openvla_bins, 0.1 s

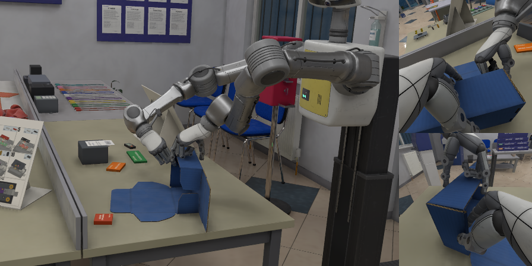R -97 112 1824, 54 76 35, 25 25 -94, 0, tips 17 40 133, 18 60 134, 7 49 67, -11 47 60. L -45 86 1729, -7 82 57, 96 -9 26, 59, tips 10 2 133, 16 -101 135, 7 -47 81, -11 -43 73. Base. Camera 667, 5 -97 -25

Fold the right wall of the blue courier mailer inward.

128 129 129 128 131 129 0 129 130 128 129 126 128 128 128 128 128 128 128 128 124 127 128 128 128 142 128 128 128 128 128 128 128 128 128 128 128 128 128 128 128
